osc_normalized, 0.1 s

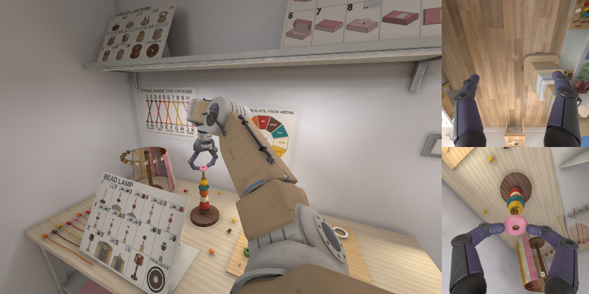R 378 -703 255, 11 -8 -99, 58 82 0, 34, tips 0 -25 130, 0 25 131. L 436 362 296, 0 0 -100, 0 -100 0, 126, tips 0 75 146, 0 -74 147. Base. Head -69 19. Camera 57 -89 593, 34 -88 -33, -93 -36 0

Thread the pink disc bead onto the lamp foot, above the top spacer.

[-0.001, 0.000, -0.050, 0.000, 0.000, 0.000, 0.70, 0.000, 0.000, 0.000, 0.000, 0.000, 0.000, 0.000, 0.000, 0.000, 0.000, 0.000, 0.000, -1.00, 0.000, 0.000, 0.000, 0.000, 0.000, 0.000, 0.000, 0.000, 0.000, 0.000, 0.000]
